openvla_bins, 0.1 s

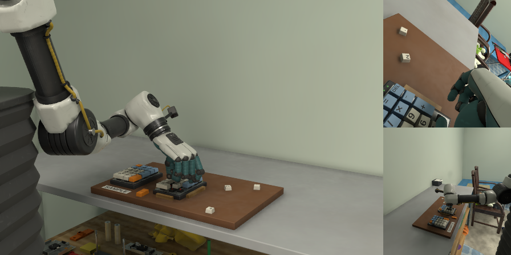R -19 145 1284, 5 98 20, 83 7 -55, 16, tips 19 24 110, 17 67 108, 6 43 74, -10 40 66, -21 39 59. Base. Camera 485, -1 -97 -22

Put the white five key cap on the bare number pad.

136 131 115 129 125 130 39 128 128 128 128 128 128 128 128 128 128 128 128 128 128 128 128 128 128
